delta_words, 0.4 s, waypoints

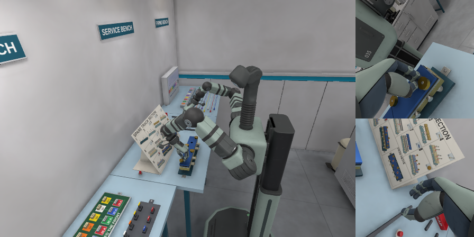R 41 696 1289, 0 100 0, -98 0 -19, 32, tips 13 17 105, 20 61 105, 5 62 105, -8 34 55. L -13 757 881, 1 100 0, -92 2 38, 0, tips 6 -42 99, 20 -48 107, 5 -45 106, -8 -36 47. Base. Camera 842, -3 48 88, 100 6 0

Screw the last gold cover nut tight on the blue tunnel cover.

R left 2 down 1 tipaway 0 open 1t500500500i500500500m500501499r500500500 L left 8 down 1 near 1 ccw 1 open 34t505528505i500484499m500483498r500501508 B500500500
